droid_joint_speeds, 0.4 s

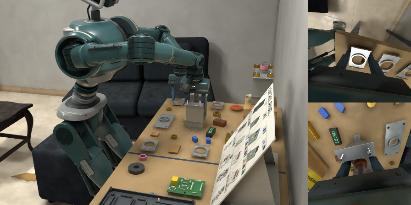R joints 103 23 -114 95 -75 61 -23, 464 -37 98, 1 18 -98, -100 1 -1, 53. L joints 67 68 -88 126 -103 72 -32, 338 233 19, -1 -17 -99, 100 1 -1, 53. Torso joints 381. Base. Camera 686 -1379 649, -27 89 -37, 96 28 -3

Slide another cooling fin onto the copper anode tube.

[-0.04, -0.01, -0.02, -0.01, -0.04, -0.04, 0.01, 0.61, 0.00, 0.00, 0.00, 0.00, 0.00, 0.00, 0.00, 0.61, 0.000, 0.000, 0.000, 0.000]
